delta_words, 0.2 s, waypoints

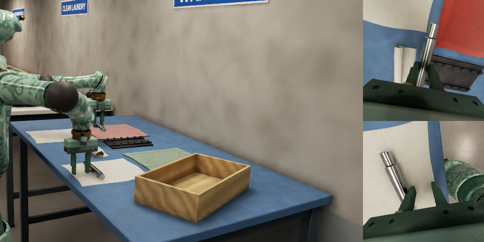R -342 480 1370, -1 100 -1, -84 -1 -54, 38. L -373 405 1824, 1 100 0, 87 -1 50, 23. Base. Camera 496, 1 20 98, 100 -6 0

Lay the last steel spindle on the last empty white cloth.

R right 0 tipaway 0 L left 43 away 12 ccw 1 tipleft 1 close 22
